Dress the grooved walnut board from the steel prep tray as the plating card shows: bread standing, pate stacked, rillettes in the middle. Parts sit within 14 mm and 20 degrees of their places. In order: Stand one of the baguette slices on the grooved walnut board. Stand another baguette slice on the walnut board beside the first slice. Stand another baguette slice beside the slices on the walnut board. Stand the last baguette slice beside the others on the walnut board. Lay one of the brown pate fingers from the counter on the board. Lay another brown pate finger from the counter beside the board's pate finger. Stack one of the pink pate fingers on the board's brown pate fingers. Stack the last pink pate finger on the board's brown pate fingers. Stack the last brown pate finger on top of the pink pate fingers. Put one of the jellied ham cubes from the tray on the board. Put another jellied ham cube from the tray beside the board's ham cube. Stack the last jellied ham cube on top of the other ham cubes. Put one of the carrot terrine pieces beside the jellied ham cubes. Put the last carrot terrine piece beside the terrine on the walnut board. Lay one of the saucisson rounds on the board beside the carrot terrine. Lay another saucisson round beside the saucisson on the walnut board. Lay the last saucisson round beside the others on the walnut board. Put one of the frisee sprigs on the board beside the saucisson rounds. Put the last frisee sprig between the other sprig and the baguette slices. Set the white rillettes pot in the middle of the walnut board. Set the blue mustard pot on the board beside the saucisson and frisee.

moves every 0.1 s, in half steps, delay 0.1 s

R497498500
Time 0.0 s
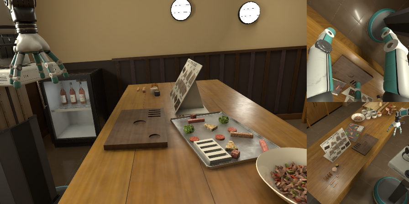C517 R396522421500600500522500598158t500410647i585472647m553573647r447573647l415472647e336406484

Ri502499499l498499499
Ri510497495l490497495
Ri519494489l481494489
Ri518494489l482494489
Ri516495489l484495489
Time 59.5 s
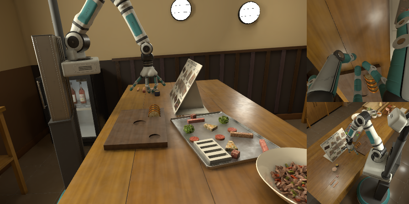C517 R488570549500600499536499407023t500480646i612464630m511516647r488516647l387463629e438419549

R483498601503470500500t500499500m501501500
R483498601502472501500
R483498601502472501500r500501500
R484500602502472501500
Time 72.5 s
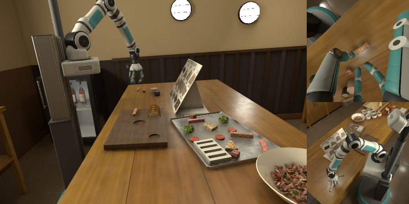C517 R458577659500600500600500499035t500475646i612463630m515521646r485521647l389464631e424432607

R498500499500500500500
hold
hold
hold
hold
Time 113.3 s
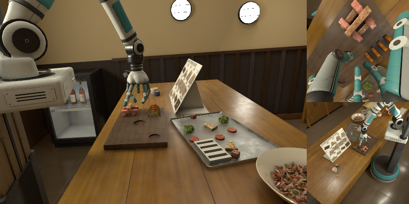C517 R481566479500600500597500475028t500477647i612464630m513518647r487518647l388464630e439420438

R571496420498526499500l498499498
R573498422498526499500l497499497
R573498422498528499500t500499500m500501500r499501500
R571498420498528499500l499500499
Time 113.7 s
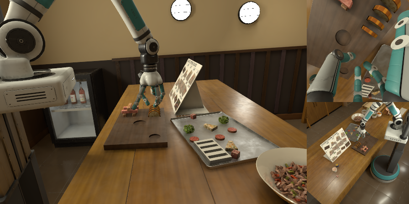C517 R495566465500600500591501459029t500477647i613464629m514518647r487518647l388464630e445420432

R573498422498526499500l499500499
R573498422498526499500
R571498420498526499500l498499498
R571498420500526497500
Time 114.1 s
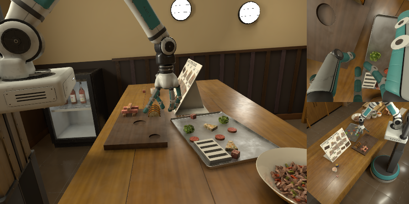C517 R511566448499600500580500441031t500477647i613464629m513519647r486519647l389464631e453423424

R573498422501526498500
R572498423500526500500l499500499
R571498420498526499500t500499500m501501500r499501500
R571498420498526499500
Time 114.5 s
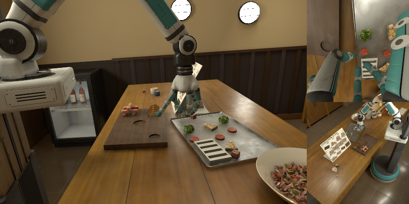C517 R530566429499600500565500424031t500476647i613464629m514519647r486519647l388463630e462429414

R569498424498526499500
R566500427498526499500l498499498
R565502429498524499500
R563508432500522497500
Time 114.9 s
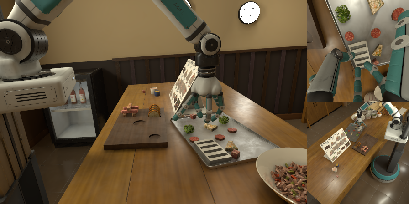C517 R543566414499600500551500414033t500476647i613464629m514520647r485520647l389464631e468434408

R559512437501522498500t500499500
R553520442500520500500
R546526449498518499500
R530532465500512497500
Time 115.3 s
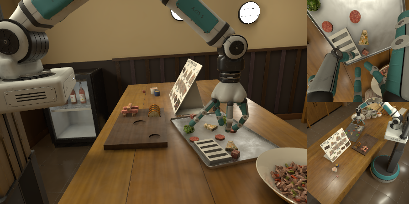C517 R557569400499600500536500407033t500475647i613464629m514520647r485520647l387463629e476445401

R514530480500506497500
R503518492
hold
hold
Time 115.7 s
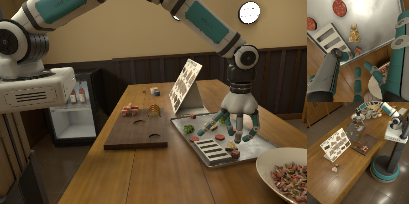C517 R562575395500600500530500405034t500475647i613464629m514520647r485520647l387463629e479452399

R497496500500500500500
hold
R499508502
R497526500
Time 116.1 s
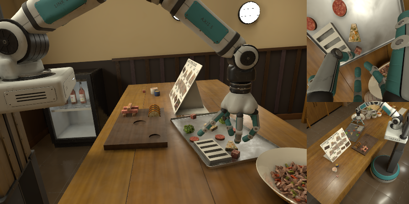C517 R562575395500600500530500405034t500475647i613464629m514520647r485520647l387463629e479452399

R496542502500498500500
R496552502
R497550500
R498542499
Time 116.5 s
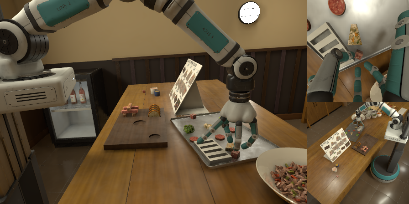C517 R561585395499600500531500405034t500475647i613464629m514520647r485520647l387463629e482459399

R497528500t500503500m497496500r502497500
R497512500t500507500m497495500r503496500
Rt500505500m496495500r503496500
Rt500505500m496495499r503496500
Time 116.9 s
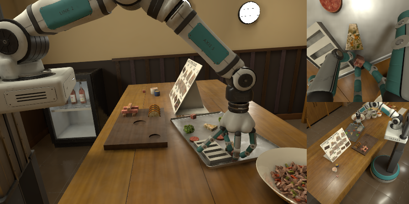C517 R561591395500600500531500405028t500478647i613464629m513517647r487518647l387463629e483462399

Rm499498499r503496500
R498498499t500503499m499497498r501499499l501500501
Rt500506497i497501503m497495497r502497497l502501502
Rt500508495i494502505m495493496r503496496l506502506
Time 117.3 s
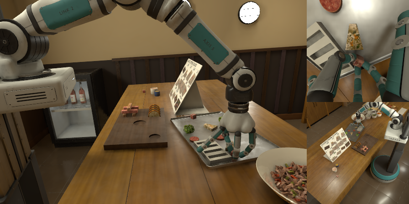C517 R561591395500600500531500405022t500481647i613464629m511515647r489515647l387463629e483462399

Rt500506497m496494497r502497498l507503506
Ri494502505m496493497r503497499l507502506
Ri494502505l506502505
R497498500t500506497i494502505
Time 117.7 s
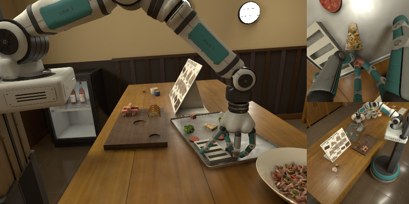C517 R561591395500600500531500405021t500482646i607466634m511515647r489515646l396466637e483462399

Ri494502504l502501502
hold
Ri496501502
Ri495501503
R497494500i494501503l501500501
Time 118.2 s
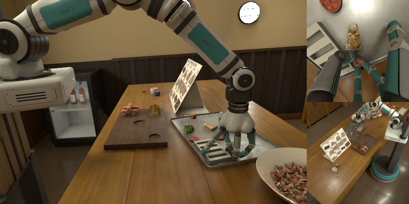C517 R561591395500600500531500405020t500482646i599468640m511515647r489514646l399467639e483462399

R497480500
R493462503502496501500
R476446513502486501500i497501501r503498498
R455438525500474500500
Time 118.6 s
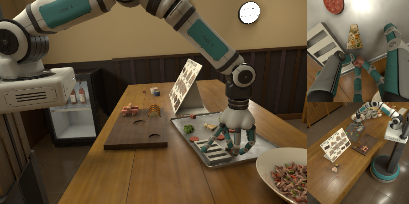C517 R561587396500600500532500405020t500482646i593469643m511515647r489514646l401468640e482458399

R435448540500462500500
R424464549500452500500
R419478553500448500500t500507496i499501501m495492495r503497498
R416486553502446501500t500508496r504496498
